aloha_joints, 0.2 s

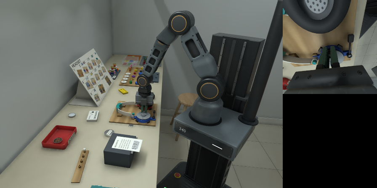R joints 74 26 131 0 23 -110, 152 -318 39, 0 1 -100, -58 81 1, 8. Torso joints 503. Base. Camera 898 312 621, -67 -59 -44, -67 74 3
[1.289, 0.456, 2.292, -0.001, 0.403, -1.911, 0.09, 0.503, 0.000, 0.000, 0.000]

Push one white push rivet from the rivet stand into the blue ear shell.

[1.288, 0.458, 2.288, -0.002, 0.405, -1.910, 0.25, 0.503, 0.000, 0.000, 0.000]
